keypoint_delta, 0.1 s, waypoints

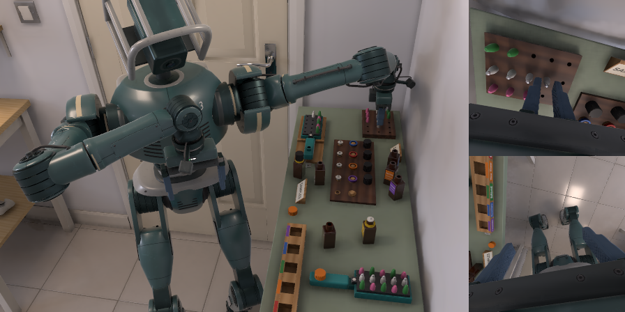R -141 710 799, 0 100 0, -97 0 -23, 110. L 430 904 1320, 1 100 1, -20 1 -98, 19. Base. Camera 952, -5 61 79, 100 7 0

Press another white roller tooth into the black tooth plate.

R500500500 L500516500 B500501500
